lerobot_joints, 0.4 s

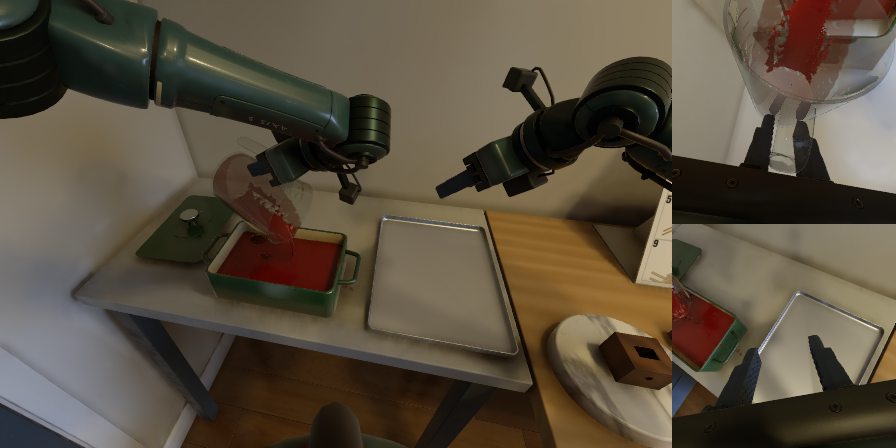R joints 73 58 -55 118 -107 76 26, 508 -192 1019, 56 32 -76, 50 -86 0, 53. L joints 119 2 -121 87 -105 105 -50, 546 119 1032, 50 72 -48, -83 56 -2, 22. Torso joints 331. Base. Head 0 40. Camera 115 0 1268, 77 0 -64, 0 -100 0
{"right_j1.pos": 72.6, "right_j2.pos": 57.6, "right_j3.pos": -54.5, "right_j4.pos": 117.6, "right_j5.pos": -106.5, "right_j6.pos": 76.2, "right_j7.pos": 25.5, "right_grip.pos": 48, "left_j1.pos": 118.7, "left_j2.pos": 1.9, "left_j3.pos": -121.3, "left_j4.pos": 86.5, "left_j5.pos": -104.7, "left_j6.pos": 104.5, "left_j7.pos": -50.0, "left_grip.pos": 20, "t1.pos": 330.6, "forward.pos": 0.0, "left.pos": 0.0, "turn_left.pos": 0.0, "pan.pos": 0.0, "tilt.pos": 39.9}

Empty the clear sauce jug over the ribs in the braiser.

{"right_j1.pos": 72.6, "right_j2.pos": 57.6, "right_j3.pos": -54.5, "right_j4.pos": 117.6, "right_j5.pos": -106.5, "right_j6.pos": 76.2, "right_j7.pos": 25.5, "right_grip.pos": 48, "left_j1.pos": 118.7, "left_j2.pos": 1.8, "left_j3.pos": -121.3, "left_j4.pos": 86.5, "left_j5.pos": -104.8, "left_j6.pos": 104.6, "left_j7.pos": -49.9, "left_grip.pos": 1, "t1.pos": 330.7, "forward.pos": -0.2, "left.pos": 0.0, "turn_left.pos": 0.0, "pan.pos": 0.0, "tilt.pos": 39.9}
